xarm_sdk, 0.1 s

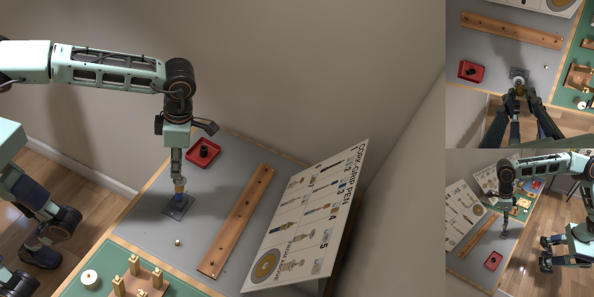R 608 113 182, 0 0 -100, 31 -95 -1, 24. Base. Camera 828 -483 963, -12 66 -74, 95 29 11
arm.set_servo_cartesian([607.6, 112.5, 181.8, -179.7, 0.1, 18.2])
arm.set_gripper_position(150)
base.move(0.0, 0.0, 0.0)

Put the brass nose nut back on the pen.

arm.set_servo_cartesian([615.6, 115.8, 179.2, -179.7, -0.3, 18.2])
arm.set_gripper_position(80)
base.move(0.1, 0.0, 0.0)
